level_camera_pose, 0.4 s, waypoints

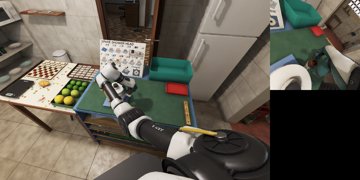R -38 576 528, 0 100 0, 98 0 19, 26, tips 14 25 124, 24 66 125, 5 65 126, -10 42 56, -22 42 51. Base. Camera 701, 0 73 68, 100 0 0
R491644382500600500598500519026t500500500i500500500m500500500r500500500l500500500 B500500500

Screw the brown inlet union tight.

R491644382499600500562501578040t500494500i500507500m500509499r500498504l500498503
